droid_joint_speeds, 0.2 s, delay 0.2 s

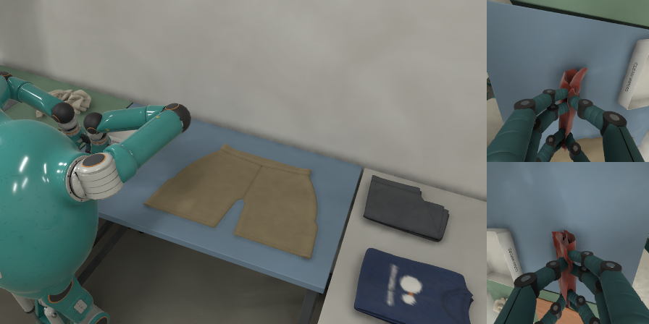R joints 103 28 -91 118 -112 72 105, 349 62 907, 28 14 -95, -93 -18 -31, 0, tips 0 -8 146, 12 8 146, -12 6 148. L joints 69 60 -66 143 -121 91 105, 335 145 905, 30 -4 -95, 94 18 29, 0, tips 0 11 144, 12 -7 145, -12 -3 146. Torso joints 478. Base. Camera -746 -1059 2093, 71 36 -60, 51 -85 9

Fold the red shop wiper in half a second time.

[0.02, 0.01, 0.03, -0.01, 0.04, 0.01, -0.03, 1.00, 0.000, 0.000, 0.000, 0.000, 0.000, 0.000, 0.000, 0.000, 0.000, 0.03, 0.01, 0.03, -0.01, 0.06, 0.01, -0.01, 1.00, 0.000, 0.000, 0.000, 0.000, 0.000, 0.000, 0.000, 0.000, 0.000, 0.000, 0.000, 0.000, 0.00]
